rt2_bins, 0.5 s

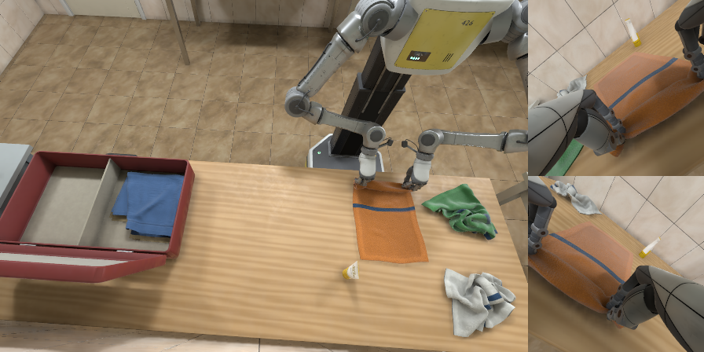R 414 -128 38, 1 0 -100, 100 -4 1, 0, tips 17 42 135, 25 55 136, 9 56 135, -11 51 131. L 425 69 35, 4 -1 -100, -100 5 -4, 0, tips 17 -42 134, 25 -55 136, 2 -53 134, -11 -48 130. Base. Camera 969 -557 1117, -45 -2 -89, -6 100 1

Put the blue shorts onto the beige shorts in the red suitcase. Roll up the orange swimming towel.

0 132 128 135 129 164 130 255 128 128 128 128 128 128 128 128 128 128 128 128 125 128 135 130 161 133 255 128 128 128 128 128 128 128 128 128 128 128 128 128 128 128
